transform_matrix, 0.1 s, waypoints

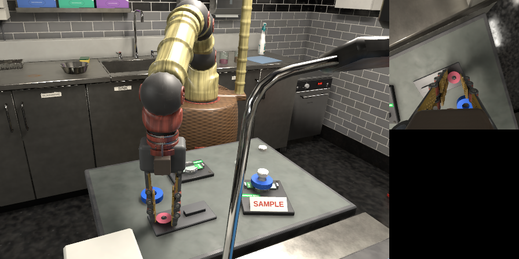R 826 -131 34, 0 -1 -100, 2 -100 1, 34. Base. Camera 1378 -98 486, -91 5 -41, 4 100 3
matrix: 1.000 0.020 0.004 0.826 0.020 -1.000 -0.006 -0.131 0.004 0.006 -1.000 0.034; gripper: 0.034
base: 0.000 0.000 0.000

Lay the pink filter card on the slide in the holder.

matrix: 1.000 0.020 0.005 0.826 0.020 -1.000 -0.006 -0.131 0.005 0.006 -1.000 0.036; gripper: 0.032
base: 0.001 0.000 0.000
